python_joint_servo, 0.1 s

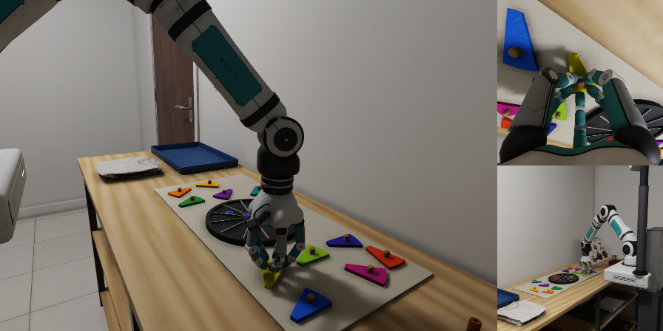R joints 22 40 99 0 41 -90, 573 -208 39, 0 0 -100, 38 92 0, 24, tips 0 -21 146, 19 -6 147, 12 16 147, -12 16 147, -20 -6 147. Torso joints 680. Base. Camera 244 -625 386, 52 81 -28, 85 -53 3
arm.servo_j([0.387, 0.701, 1.728, 0.003, 0.709, -1.569])
arm.gripper.move(0.024)
arm.move_thumb(0.000, -0.021, 0.146)
arm.move_index(0.019, -0.006, 0.147)
arm.move_middle(0.012, 0.016, 0.147)
arm.move_ring(-0.012, 0.016, 0.147)
arm.move_little(-0.020, -0.006, 0.147)
torso.move(0.680)
base.move(0.000, 0.000, 0.000)

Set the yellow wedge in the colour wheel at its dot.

arm.servo_j([0.386, 0.715, 1.729, 0.003, 0.692, -1.569])
arm.gripper.move(0.015)
arm.move_thumb(0.000, -0.017, 0.147)
arm.move_index(0.014, -0.005, 0.147)
arm.move_middle(0.009, 0.011, 0.147)
arm.move_ring(-0.009, 0.012, 0.147)
arm.move_little(-0.015, -0.005, 0.147)
